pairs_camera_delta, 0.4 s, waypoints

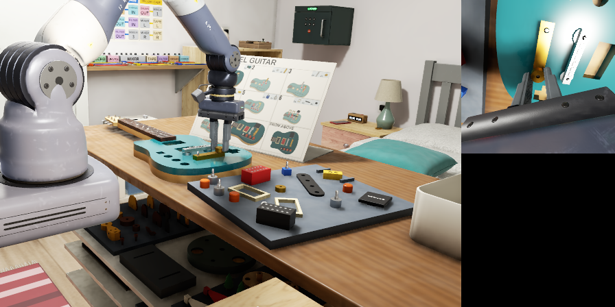R -28 -21 1173, -5 96 26, -91 -15 40, 22. Base. Camera 354, 4 -96 -26

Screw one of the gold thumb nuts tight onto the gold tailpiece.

position x=+1 y=+0 z=+0 rotation rx=+0.0 ry=+1.3 rz=+0.4 grip=+10 | base forward=+0 left=+0 turn_left=+0.0
